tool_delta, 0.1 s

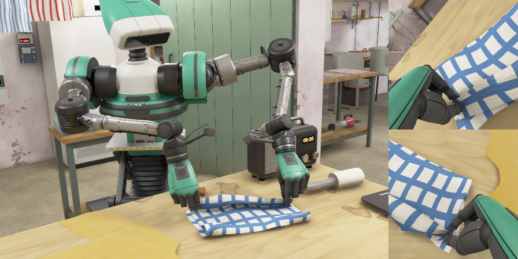R -17 482 1017, 14 91 39, 17 36 -92, 0, tips 15 35 125, 18 49 125, 6 45 63, -10 43 56, -22 42 51. L 242 498 1052, 0 100 1, -19 -1 98, 0, tips 15 -37 125, 17 -52 126, 6 -45 63, -10 -43 56, -22 -42 51. Camera 1396, -1 25 97, 100 4 0

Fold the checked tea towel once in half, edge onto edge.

R500511504496500499500t501510497i501490496m500500500r500500499l500500500 L500500501t502480493i504520491m500500500r500500500l500500500
